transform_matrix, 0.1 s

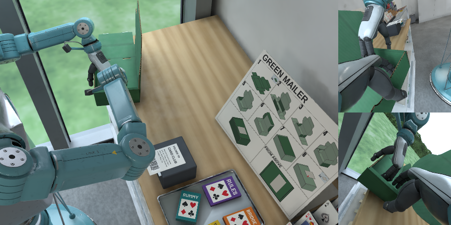R 495 74 880, 11 -3 -99, 56 83 4, 54, tips 15 13 124, 21 82 126, 4 82 126. L 457 169 844, -31 -5 -95, -37 93 7, 61, tips 16 -9 124, 21 -84 126, 5 -86 125. Base. Camera 96 -745 1908, 37 49 -79, 80 -60 -1
right matrix: -0.821 0.559 0.114 0.495 0.560 0.828 -0.025 0.074 -0.108 0.043 -0.993 0.880; gripper: 0.054; thumb: 0.015 0.013 0.124; index: 0.021 0.082 0.126; middle: 0.004 0.082 0.126
left matrix: -0.874 -0.371 -0.314 0.457 -0.375 0.926 -0.050 0.169 0.309 0.074 -0.948 0.844; gripper: 0.061; thumb: 0.016 -0.009 0.124; index: 0.021 -0.084 0.126; middle: 0.005 -0.086 0.125
base: 0.000 0.000 0.000

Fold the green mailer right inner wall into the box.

right matrix: -0.829 0.544 0.126 0.495 0.546 0.837 -0.021 0.072 -0.117 0.051 -0.992 0.865; gripper: 0.050; thumb: 0.015 0.017 0.124; index: 0.021 0.078 0.126; middle: 0.004 0.077 0.126
left matrix: -0.871 -0.367 -0.327 0.456 -0.376 0.926 -0.035 0.170 0.316 0.092 -0.944 0.839; gripper: 0.058; thumb: 0.016 -0.011 0.124; index: 0.021 -0.085 0.126; middle: 0.004 -0.082 0.125
